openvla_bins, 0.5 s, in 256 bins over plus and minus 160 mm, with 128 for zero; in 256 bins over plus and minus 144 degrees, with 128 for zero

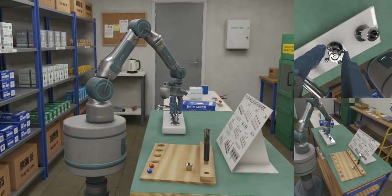R 159 90 1971, -13 99 6, -74 -5 -67, 49. Base. Camera 528, 0 -98 -17

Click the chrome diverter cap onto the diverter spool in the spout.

127 69 107 128 128 128 102 128 128 128
